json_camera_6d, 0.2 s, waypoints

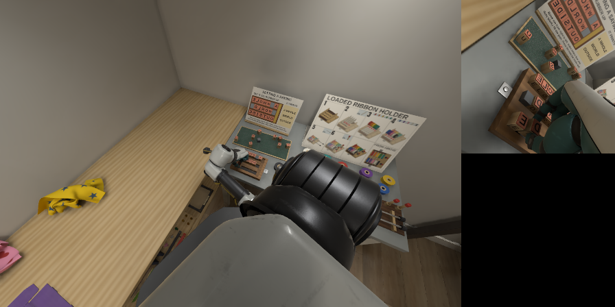R 47 52 801, 25 65 72, 46 -73 50, 6, tips 15 31 124, 16 60 125, 7 45 63, -10 42 56, -22 41 51. Base. Head -44 55. Camera 737, 0 -57 -82
{"arm": {"position": [0.047, 0.052, 0.801], "rotation": [-0.853, -0.209, 0.478, 0.461, -0.732, 0.501], "gripper": 0.006, "thumb": [0.015, 0.031, 0.124], "index": [0.016, 0.060, 0.125], "middle": [0.007, 0.045, 0.063], "ring": [-0.010, 0.042, 0.056], "little": [-0.022, 0.041, 0.051]}, "base": [0.000, 0.000, 0.000], "head": [-0.775, 0.966]}

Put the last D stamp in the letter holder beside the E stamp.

{"arm": {"position": [0.044, 0.056, 0.809], "rotation": [-0.853, -0.209, 0.478, 0.461, -0.733, 0.501], "gripper": 0.000, "thumb": [0.017, 0.049, 0.118], "index": [0.018, 0.044, 0.120], "middle": [0.007, 0.045, 0.063], "ring": [-0.011, 0.042, 0.056], "little": [-0.022, 0.042, 0.051]}, "base": [0.000, 0.000, 0.000], "head": [-0.772, 0.965]}
